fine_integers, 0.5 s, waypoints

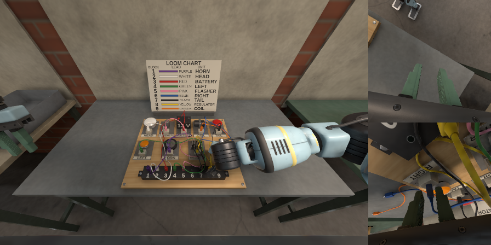R 478 -182 73, 55 -32 -78, 50 87 0, 21. L 385 472 234, -27 -9 -96, -30 95 -1, 28. Base. Head 0 45. Camera 183 0 543, 71 0 -70, 0 -100 0
47835,-18170,7327,6373,23884,-2279,2089,38492,47246,23380,4388,-28190,752,2788,0,0,0,-1,7783

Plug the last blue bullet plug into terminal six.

46530,-19603,14296,3179,26732,-785,2789,38472,47269,23322,4387,-28183,749,2788,-8,15,1,0,7776
